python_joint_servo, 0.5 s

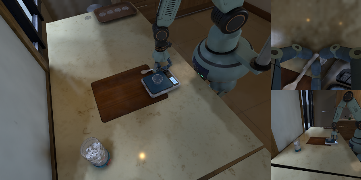R joints 12 17 139 9 17 -109, 266 -62 -1, -6 2 -100, 2 100 2, 17, tips 0 -16 132, 14 8 133, -14 9 131. Torso joints 167. Camera 606 503 659, -17 -58 -79, -92 38 -8
arm.servo_j([0.207, 0.295, 2.420, 0.149, 0.304, -1.901])
arm.gripper.move(0.017)
arm.move_thumb(0.000, -0.016, 0.132)
arm.move_index(0.014, 0.008, 0.133)
arm.move_middle(-0.014, 0.009, 0.131)
torso.move(0.167)

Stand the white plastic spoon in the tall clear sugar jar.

arm.servo_j([0.207, 0.301, 2.419, 0.150, 0.303, -1.902])
arm.gripper.move(0.007)
arm.move_thumb(0.000, -0.014, 0.133)
arm.move_index(0.010, 0.006, 0.133)
arm.move_middle(-0.009, 0.005, 0.133)
